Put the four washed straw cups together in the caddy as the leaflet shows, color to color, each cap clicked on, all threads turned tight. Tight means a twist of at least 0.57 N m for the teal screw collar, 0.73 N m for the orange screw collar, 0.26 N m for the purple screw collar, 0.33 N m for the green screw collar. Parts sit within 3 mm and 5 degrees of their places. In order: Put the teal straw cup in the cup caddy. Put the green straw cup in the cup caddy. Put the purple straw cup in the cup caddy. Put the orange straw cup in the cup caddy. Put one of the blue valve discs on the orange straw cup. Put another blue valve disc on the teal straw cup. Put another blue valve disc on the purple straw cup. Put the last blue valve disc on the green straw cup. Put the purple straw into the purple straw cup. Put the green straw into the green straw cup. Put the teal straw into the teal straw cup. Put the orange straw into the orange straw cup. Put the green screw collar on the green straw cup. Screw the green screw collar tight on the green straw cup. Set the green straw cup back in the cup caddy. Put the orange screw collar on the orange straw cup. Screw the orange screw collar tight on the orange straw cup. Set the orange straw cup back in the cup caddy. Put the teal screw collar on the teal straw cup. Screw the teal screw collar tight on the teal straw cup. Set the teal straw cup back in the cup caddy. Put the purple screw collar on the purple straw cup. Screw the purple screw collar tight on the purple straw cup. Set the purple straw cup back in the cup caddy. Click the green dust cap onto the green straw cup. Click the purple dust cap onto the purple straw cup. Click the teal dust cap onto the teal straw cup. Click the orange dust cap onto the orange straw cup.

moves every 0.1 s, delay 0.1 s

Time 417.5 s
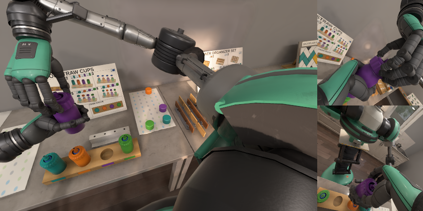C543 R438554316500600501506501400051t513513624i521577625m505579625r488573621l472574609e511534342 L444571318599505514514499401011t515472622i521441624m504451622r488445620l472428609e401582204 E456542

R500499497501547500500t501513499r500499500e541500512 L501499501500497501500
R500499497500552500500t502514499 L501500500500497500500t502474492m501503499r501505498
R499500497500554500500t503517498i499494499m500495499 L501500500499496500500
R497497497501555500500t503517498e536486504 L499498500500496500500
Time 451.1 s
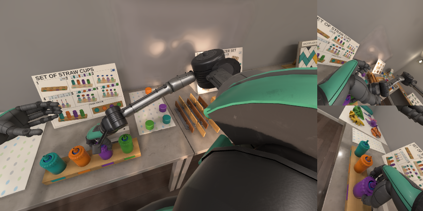C543 R439627326500600501402499522055t516512624i521582625m504582625r488573622l473577609e538548346 L420569314599506513513498401082t515502624i521405625m504405625r488404622l473407608e397578203 E456542

Rt500498500i500503500m500503500r500504500l500504500
Rt500492500i500506500m500507500r500512500l500512500
Rt500494500m500505500r500513500
Ri500502500m500502500
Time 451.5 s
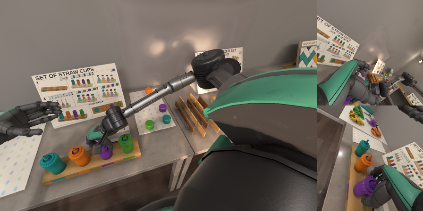C543 R439628326500600501402500522066t516507624i521588626m504588625r488584622l472589609e538548346 L420569314599506513513498401082t515502624i521405625m504405625r488404622l473407608e397578203 E456542

Rr500504500
Rt499500500
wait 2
R500493500
R500485500
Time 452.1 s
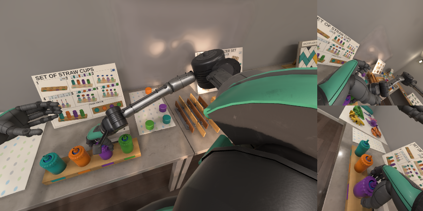C543 R439627326500600501402500522067t515506624i521587625m504587625r488588622l473589609e538547346 L420569314599506513513498401082t515502624i521405625m504405625r488404622l473407608e398578203 E456542

R500476500
R500469500
R499465500e505482502
R500467500e503482501
